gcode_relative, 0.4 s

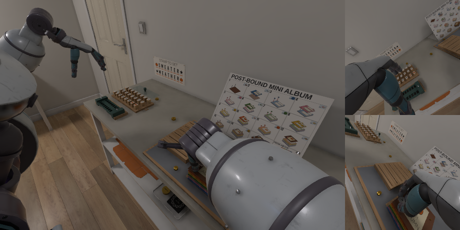R 598 -110 873, 1 2 -100, 84 54 2, 13, tips 21 41 153, 34 76 154, 8 74 154. L 490 526 1084, 0 0 -100, -100 0 0, 119, tips 21 14 152, 30 -130 154, 6 -130 154. Base. Camera 279 -374 1353, 53 65 -55, 76 -65 -3

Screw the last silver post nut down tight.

T1 G91 G1 X-1.0 Y2.5 Z-0.1 A-0.3 B0.5 C-36.6 S0.6
